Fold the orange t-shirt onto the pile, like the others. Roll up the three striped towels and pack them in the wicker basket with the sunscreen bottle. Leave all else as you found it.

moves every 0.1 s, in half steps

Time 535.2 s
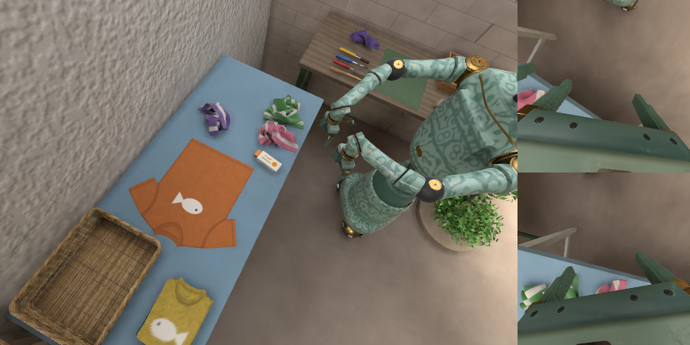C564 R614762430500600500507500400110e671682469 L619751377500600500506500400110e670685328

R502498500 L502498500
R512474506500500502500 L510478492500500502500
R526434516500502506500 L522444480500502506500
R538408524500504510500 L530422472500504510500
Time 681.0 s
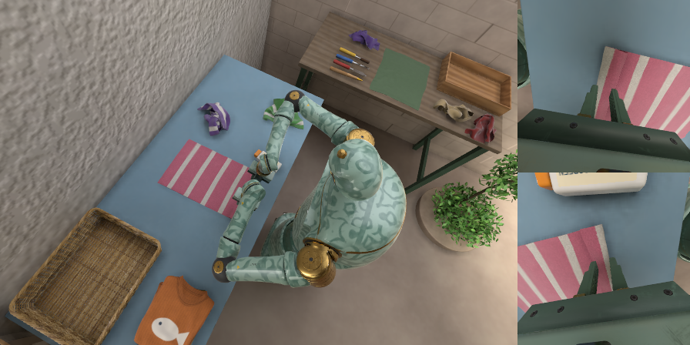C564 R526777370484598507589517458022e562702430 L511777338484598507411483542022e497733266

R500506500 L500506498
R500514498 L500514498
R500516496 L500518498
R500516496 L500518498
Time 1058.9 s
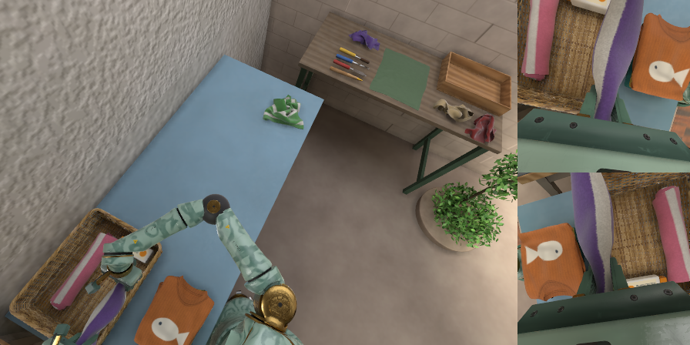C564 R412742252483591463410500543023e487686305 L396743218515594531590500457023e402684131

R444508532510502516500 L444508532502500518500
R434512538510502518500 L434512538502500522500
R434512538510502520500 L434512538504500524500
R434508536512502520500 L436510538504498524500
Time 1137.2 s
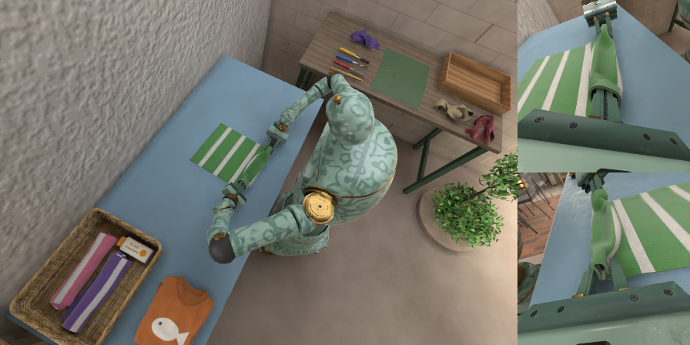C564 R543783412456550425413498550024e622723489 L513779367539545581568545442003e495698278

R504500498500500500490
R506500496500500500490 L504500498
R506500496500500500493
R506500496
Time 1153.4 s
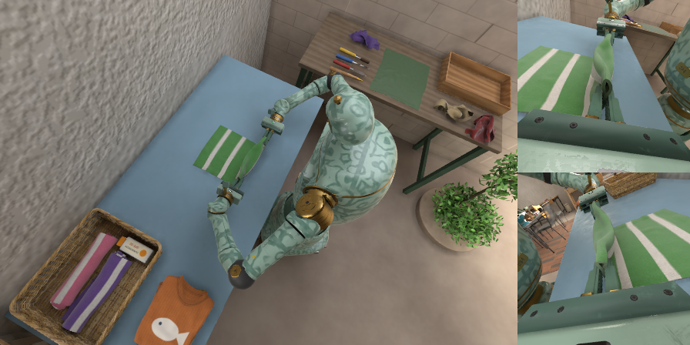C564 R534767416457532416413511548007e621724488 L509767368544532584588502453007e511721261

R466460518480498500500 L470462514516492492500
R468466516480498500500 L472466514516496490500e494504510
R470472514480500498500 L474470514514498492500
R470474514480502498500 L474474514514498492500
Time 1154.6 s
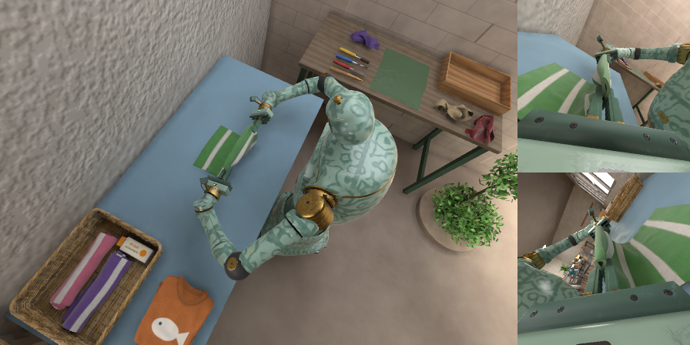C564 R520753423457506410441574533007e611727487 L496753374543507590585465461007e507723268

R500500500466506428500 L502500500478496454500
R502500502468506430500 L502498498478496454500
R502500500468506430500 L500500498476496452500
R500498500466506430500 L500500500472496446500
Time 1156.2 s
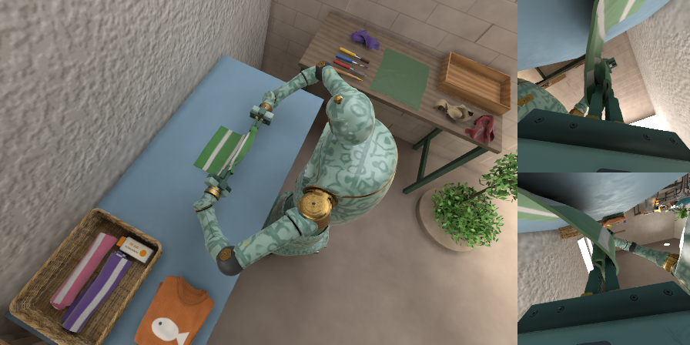C564 R520753423456507410590493456006e603712491 L496753374543507590429442539007e501712271

R500498500466506430500 L500498498466494432500
R502500500466506430500 L500500500466496432500
R502500500466506432500e484478502 L502500500466496432500e488480512
R500498500466506432500 L502500498466494430500
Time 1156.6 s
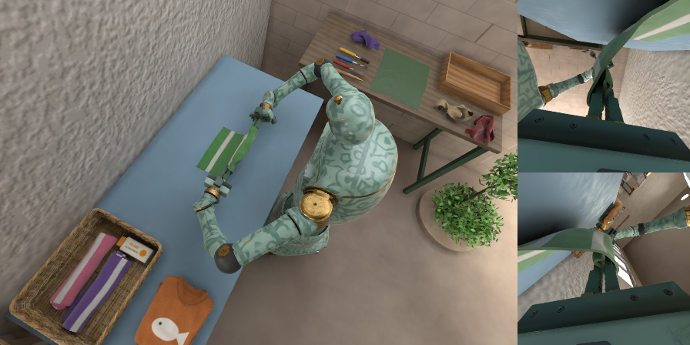C564 R520753424456507410569438462006e601708491 L496754374543507590410497544007e499708272

R500498500466504430500 L500498498466494430500
R502498500466504430500 L500498500466496432500
R502500500468506432500 L500498500466496432500
R502500500468506432500 L502498500466496430500
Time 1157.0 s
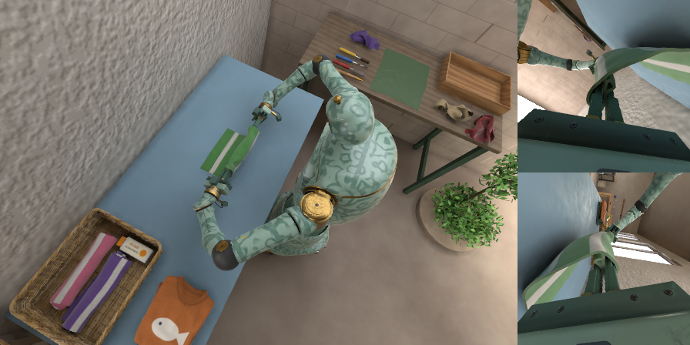C564 R520753423457507410531408478006e597703491 L496753374543507590419547536007e497705274

R500498500466506430500e494494498 L502500498466496430500
R500498500466506430500e500502500 L500500498466494430500e496490506
R502500500466506432500e500502500 L500498500466494430500e500500500
R502500500466506432500e498498500 L500498500466496432500
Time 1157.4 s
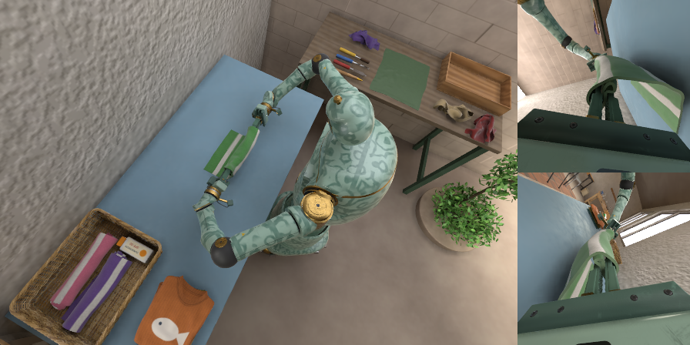C564 R520753423457507410472404506006e597703491 L496753374543507590462592512007e496703276

R502498500466504432500 L500498500466496432500e500498502
R502498500466504430500 L502500500464494430500
R500500500468506436500 L502500498468494434500e502502496
R500500500480504460500 L500498498480496460500
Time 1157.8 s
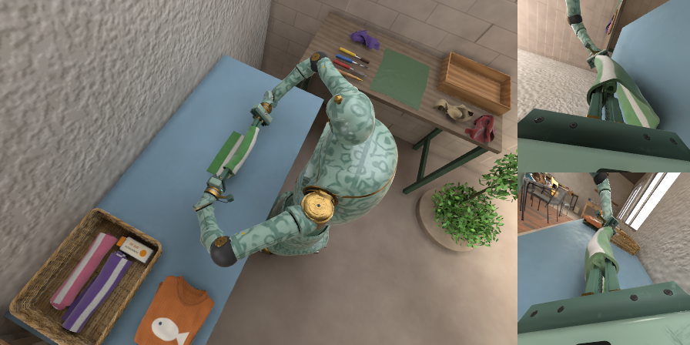C564 R520753424457507410430435529006e593699490 L496753374543507590513598486007e496702276

L500500498494500486500
hold
L502500500500500500500
hold
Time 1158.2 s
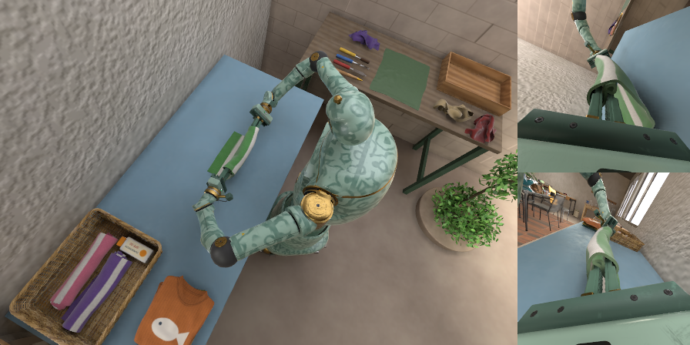C564 R520753423457507410426440530006e593699490 L496753374544507590519597484007e496703276

hold
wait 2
R504500500500500498500 L502500498498500498500
R512514496504500494500 L512514496490498496500
R520528492510502490500 L522528492484498494500e506502488
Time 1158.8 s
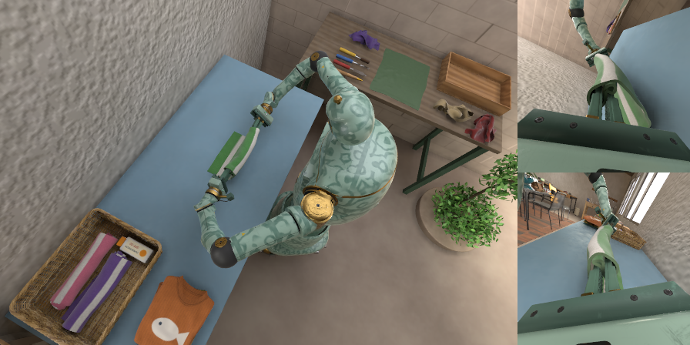C564 R521756423457510410425441529006e593699490 L497756374543510590521596479007e496702275

R526532490512502490500 L524534490480498492500e508506486
R526532490510500490500 L524534490478498492500
R526534492510500488500 L526532490480498494500
R526534492512500488500 L524534490480498494500
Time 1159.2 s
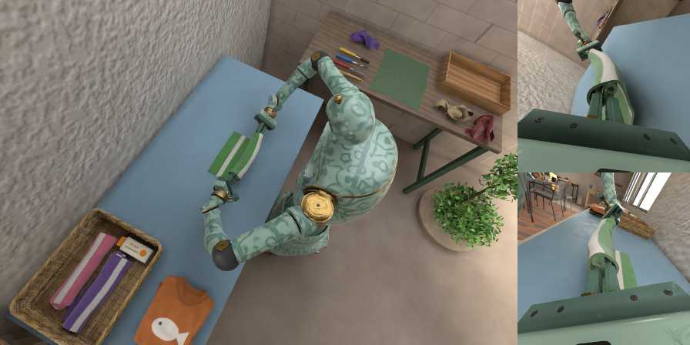C564 R527763421458521412420445525006e595698490 L503764371542521588526590466007e497703273

R524530490514500488500 L522532488480498494500
R522530490514500488500 L522530488478496496500
R522530490514502488500 L522530488478496498500
R522528490514502488500 L520528490480496498500
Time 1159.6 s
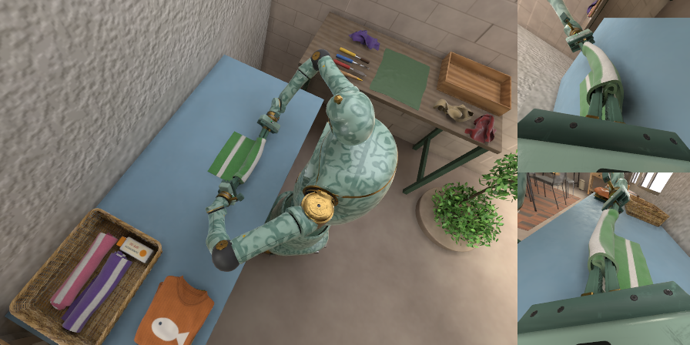C564 R531769419459533415417449521006e595697491 L507770369541532585530584454007e497701273

R522528490512500488500 L520528490480496496500
R522528490512500488500 L520530488478496496500
R526532490514502488500 L524532486478496496500
R528532488514502488500 L528532486478494496500
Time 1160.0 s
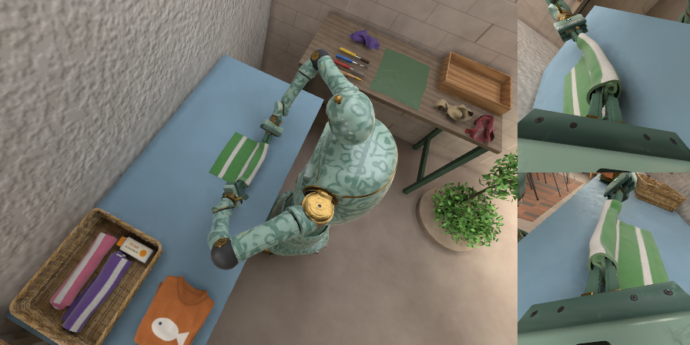C564 R537777416461546420412455517006e594697490 L513778367539545580535574442007e497699274

R518520492 L518520490486496498500
R506506496504500498500
R502500500
hold
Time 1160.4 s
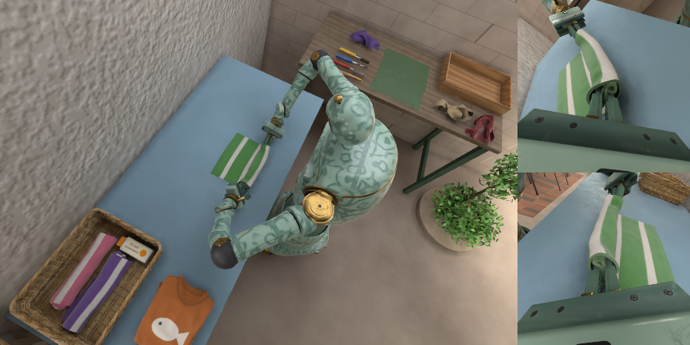C564 R538779416462548421412456516006e594697490 L514779366538548579536571440007e496699275

R502498500500498500507 L502500500
hold
R500500500
hold
hold
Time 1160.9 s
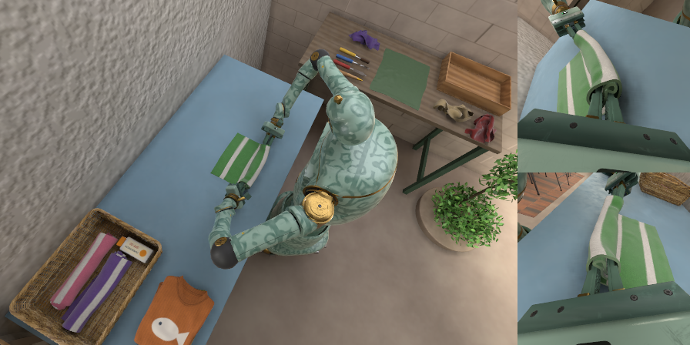C564 R538779416462548421411456515013e594697490 L514779366538548579536571439007e496699275

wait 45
R502498502
R506494508502498504500
R510490516504496508500
R512488520504494510500
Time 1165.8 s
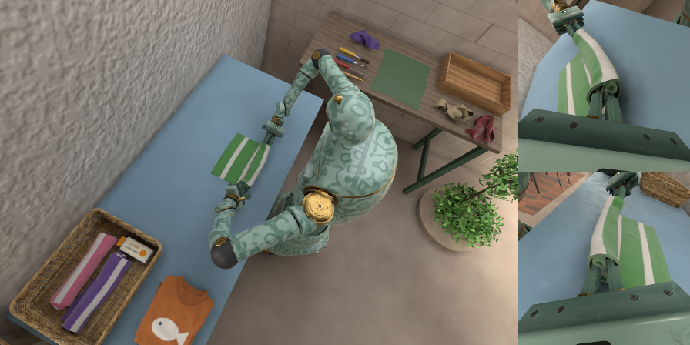C564 R539778418462549421413453513013e596695491 L514779366538548579536571440007e496699275

R512488520504494508500e524490508
R510488520504494508500e526494508
R508486520504494510500e528494508
R506480514506492516500
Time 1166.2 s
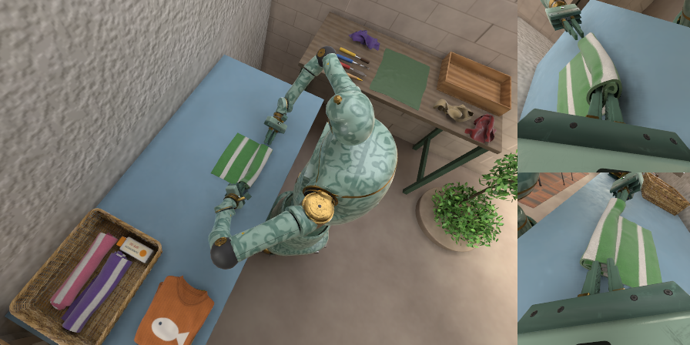C564 R541776422462548421415448508013e601694493 L514779366538548579536571440007e496699275

R504472508506488522500
R504468504506488524500
R504468504506488524500
R502468504504488524500
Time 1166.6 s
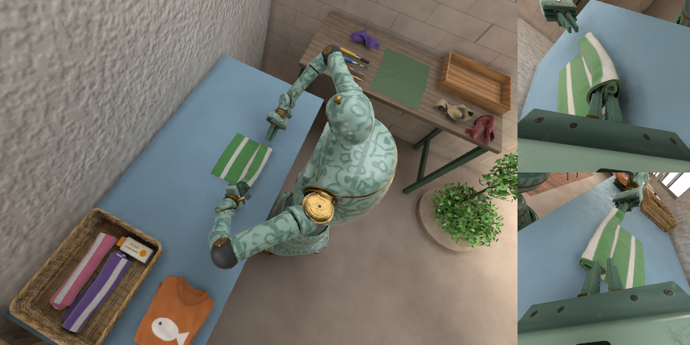C564 R542769424461546420426433498013e607691494 L514779366538548579536571440007e496699275

R502470504504488524500
R502470504506488524500
R504470504508486528504
R502482502518476546500
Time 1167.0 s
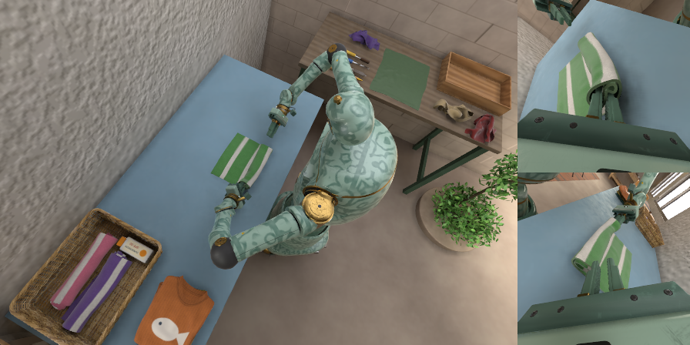C564 R543762425460542418442420487017e612690494 L514779366538548579536571440007e496699275

R500492500528468564505e528528502
R500498500534464570500e538540502
R502500500536464572504
R502500500536464572500e522530498
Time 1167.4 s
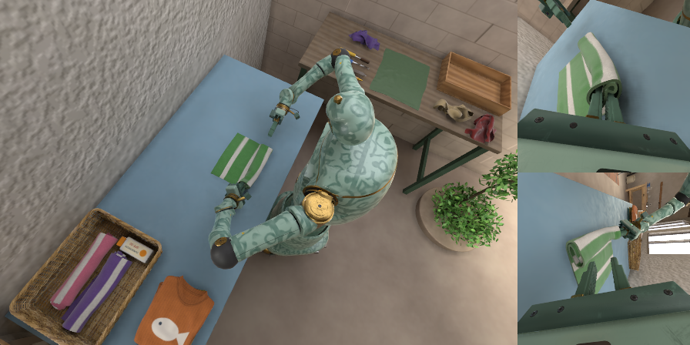C564 R543762425461541418496410457026e618697495 L514779366538548579536571439007e496699275

R500500500534464572505
R500500500534464572500
R502498500534464574505
R502498500536464574500
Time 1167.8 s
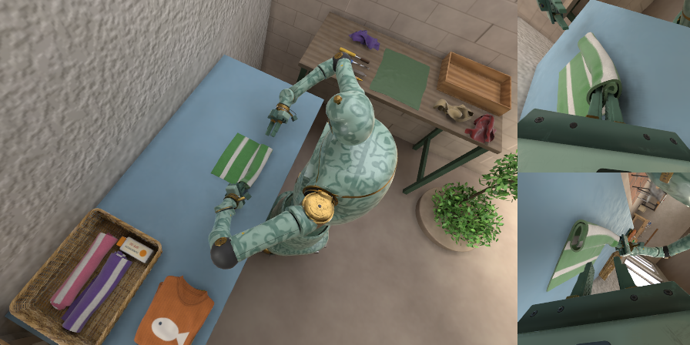C564 R543762425461541418548433444036e622702494 L514779366538548579536571439007e496699275

R500500500536466572504
R500500500536464572500
R502500500534464572505
R500498500534464574500
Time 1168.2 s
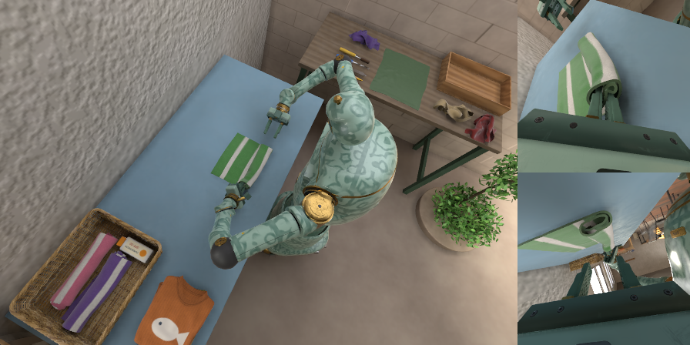C564 R543762425460541418589495455045e624704494 L514779366538548579536571439007e496699275

R500498500536464574504
R500500500536464574500
R502500498536464574505
R502500498538462576500
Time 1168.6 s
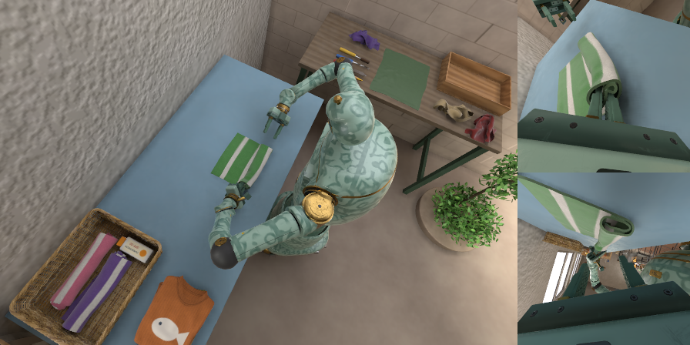C564 R543762425460541418582555487054e626707493 L514779366538548579536571439007e496699275

R500498500538462576504e502506498
R500498500536462578500
R500498500536462578505
R502500500538462576500
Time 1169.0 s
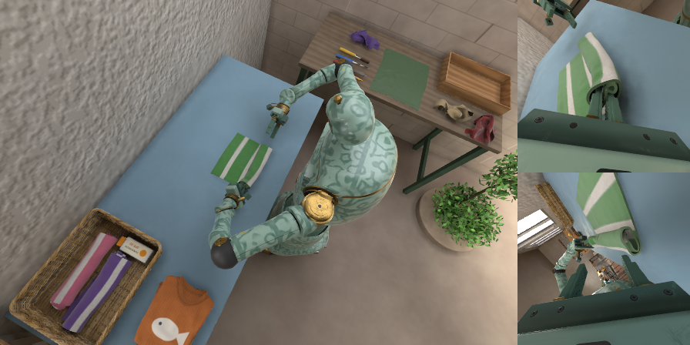C564 R543761425460540418535590527063e627709493 L514779366538548579536571439007e496699275

R502500500538462576504
R500500498536462576500
R500500498536462576505e500504500
R500498500536462576500
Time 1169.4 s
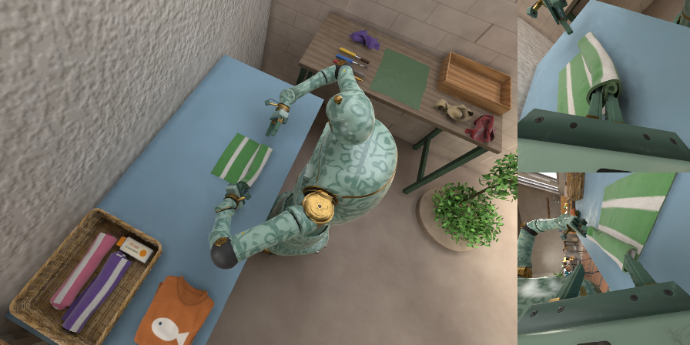C564 R543762425460541418471580553072e628710492 L514779366538548579536571439007e496699275

R500498500536462578505
R502500500536462576500
R502502498536464572500
R496514488530472552500
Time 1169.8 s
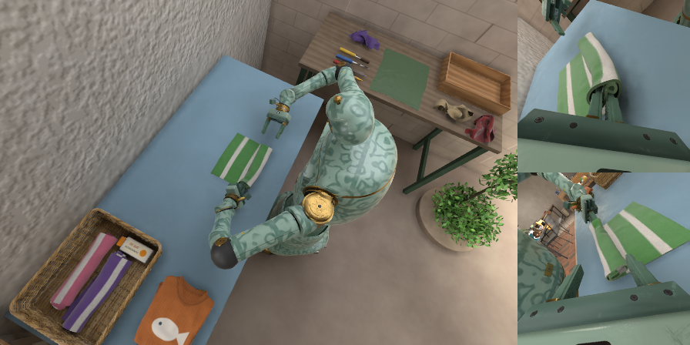C564 R543762425461541418421531553077e629712492 L514779366538548579536571439007e496699275

R492528480522482530500
R492536476520486520500
R492536476520488518500
R492534476518488518500
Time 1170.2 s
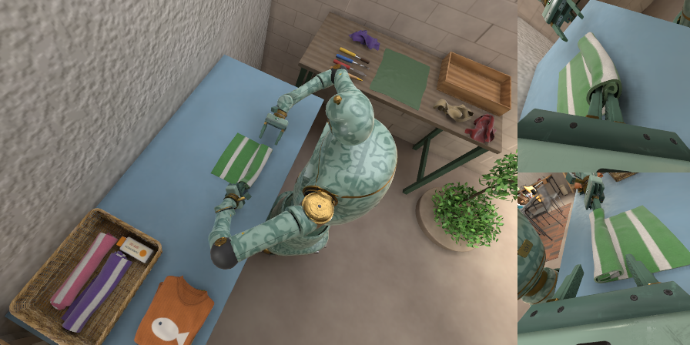C564 R541769420462546420411507546077e624717491 L514779366538548579536571439007e496699275

R494532478518488516500
R496520486512492510500
R498504496504498504500
hold
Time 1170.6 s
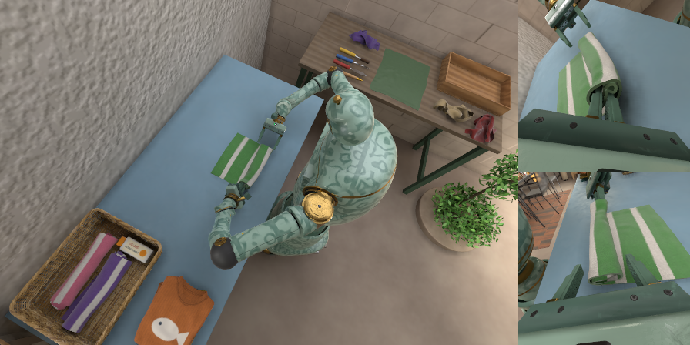C564 R540774417463550422409495540077e620719490 L514779366538548579536571439007e496699275

hold
R500508496500500498503
R500518490498502498506
R500520488
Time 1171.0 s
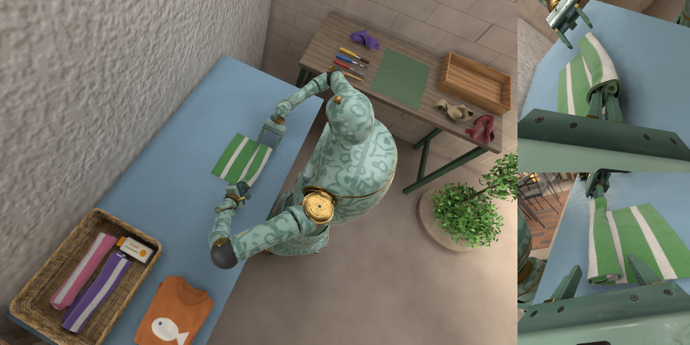C564 R539776416463550422409496541083e620720490 L514779366538548579536571439007e496699275

R500518490
R500520494500500498500
R500520496
R500518496
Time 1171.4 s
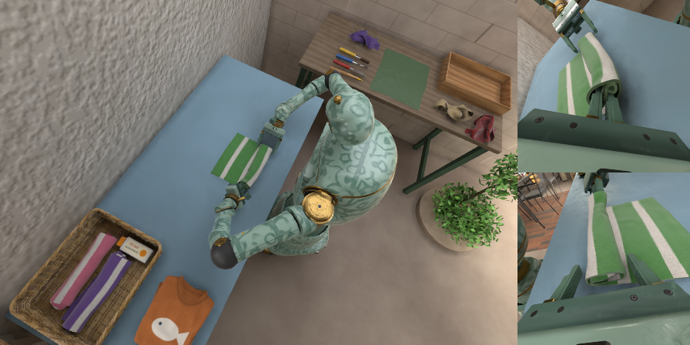C564 R539780414463550422409498541083e618723489 L514779366538548579536571439007e496699275

R500516496
R500510498
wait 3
R500500500500500500491
hold
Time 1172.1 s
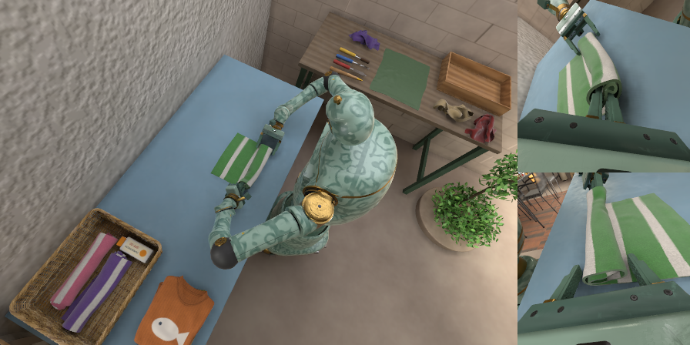C564 R539783414463550422409497541083e618724488 L514779366538548579536571439007e496699275

hold
hold
hold
hold
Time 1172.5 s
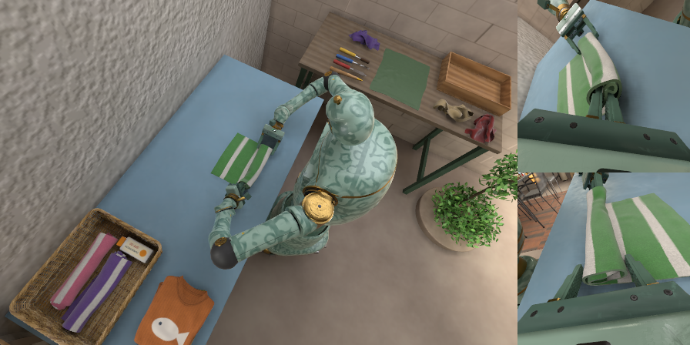C564 R539783414463550422409497541074e618725488 L514779366538548579536571439007e496699275

R502498500500500500491
hold
hold
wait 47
R500500500500500500490
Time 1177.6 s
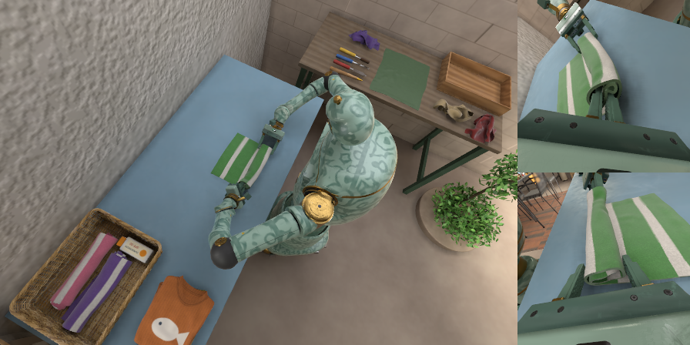C564 R539782414463550422409498541065e618724488 L514779366538548579536571439007e496699275

hold
R502500498
Re498492502
R502500500500500500490
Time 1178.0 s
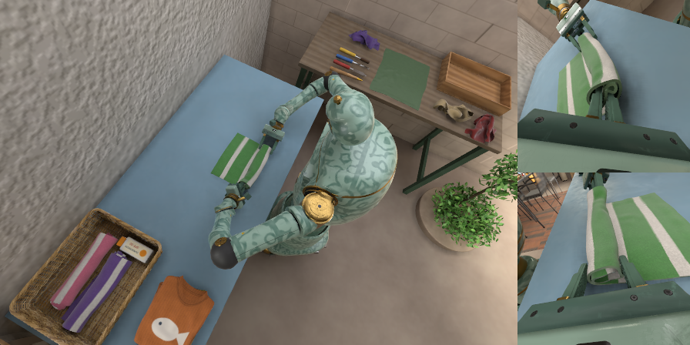C564 R539783414463550422409498541055e618724488 L514779366538548579536571439007e496699275

hold
hold
R500498500
R500498500502500502490
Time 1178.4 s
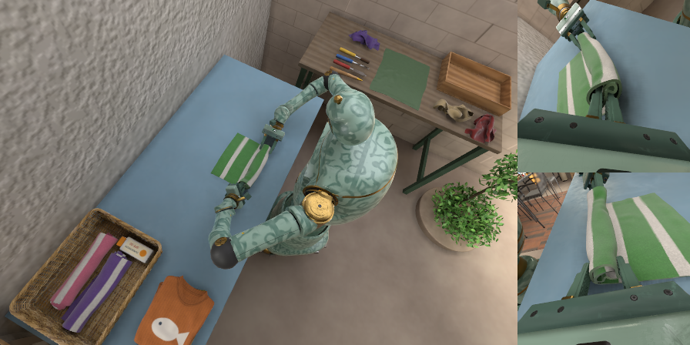C564 R539783414463550422409497541036e617724488 L514779366538548579536571439007e496699275

R500500500502500502490
R502500500500500500500
hold
hold
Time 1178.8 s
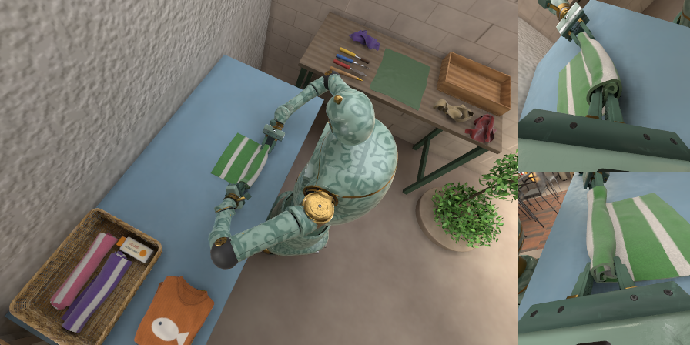C564 R539783414463550422409497541036e618724488 L514779366538548579536571439007e496699275

R500498500500500500490
R500500500500500500490
hold
hold
R500500498500500500490
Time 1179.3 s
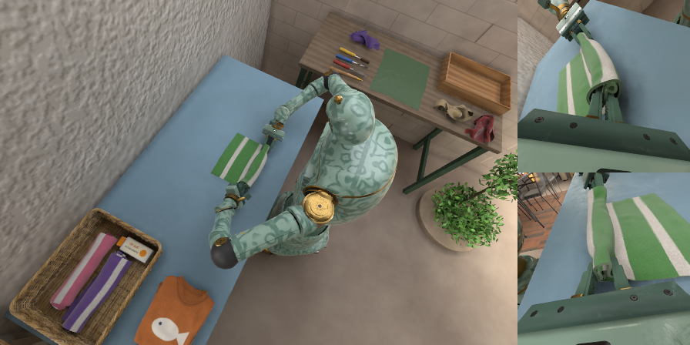C564 R539783414463550422409497541026e618724488 L514779366538548579536571439007e496699275

R502500498500500500490
hold
hold
R500500500500500500491
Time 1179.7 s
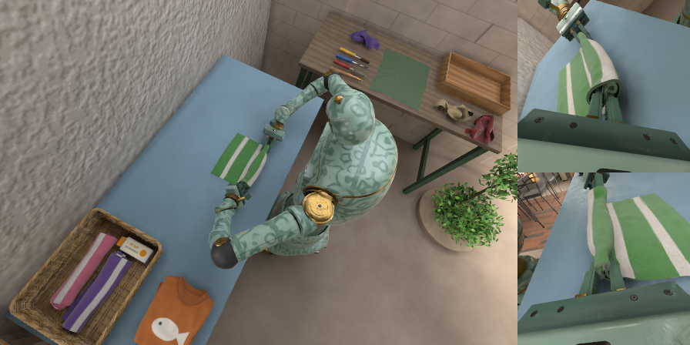C564 R540783414463550422409497541018e618724488 L514779366538548579536571439007e496699275

hold
hold
R502498500500500500493
R502500500500500500493
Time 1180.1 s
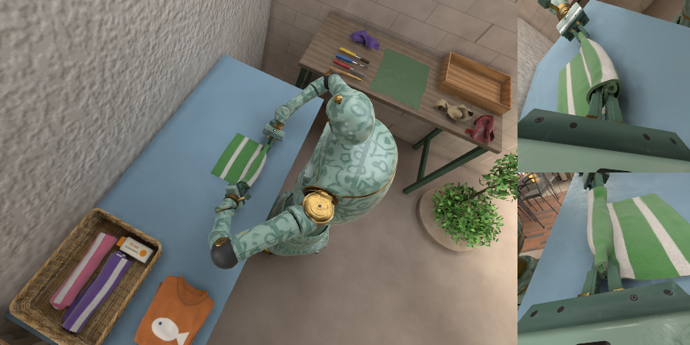C564 R540783414463550422409497542013e618724488 L514779366538548579536571439007e496699275

R502500500500500500494
R502500498500500500494
R500500498502500500494
hold
hold
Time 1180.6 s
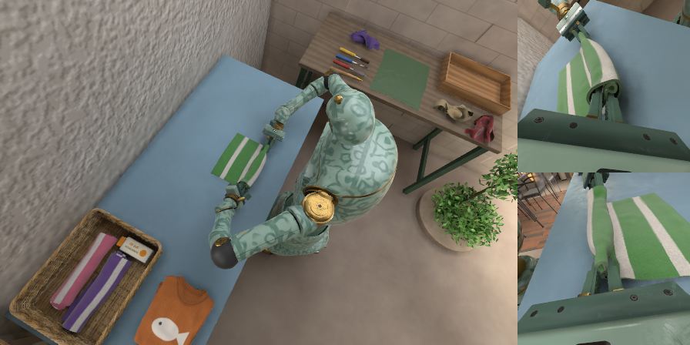C564 R540783414462550422409497542013e618723489 L514779366538548579536571439007e496699275

hold
hold
L500498500500500500507
hold
hold
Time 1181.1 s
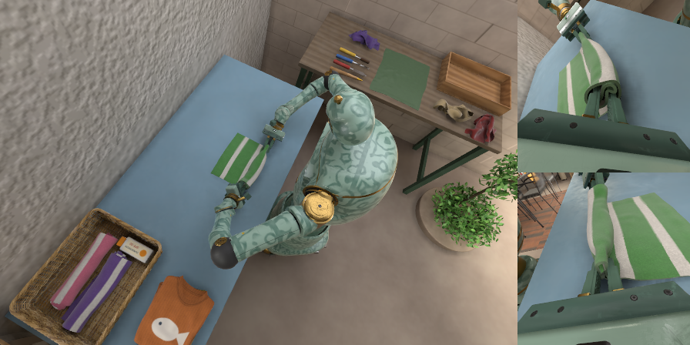C564 R540783414463550422409497542013e618723489 L514779366538548579536571440014e496699275

hold
L498498494500500502500
L494494486502504506500
L492490480504506508500
R502500500 L490488478504506508500
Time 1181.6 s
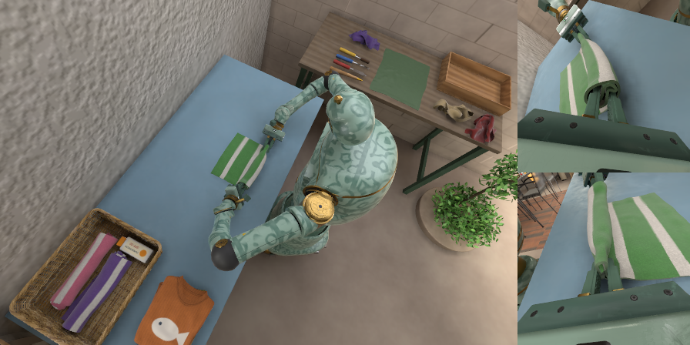C564 R540783414463550422409497542013e618723488 L513778363538548579532573440014e497697273

L490488476504506510500
L490488478504506510500
L492480482506504506500
L494468488506502500500
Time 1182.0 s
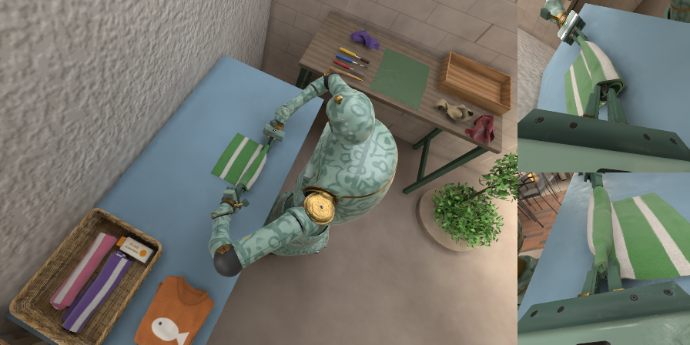C564 R540783414462550422409497542013e618723489 L511775359538548579524577442014e499695268

L498460492506500498500
L498458494506500498500
L498458494508500496500
L498458494508502496500
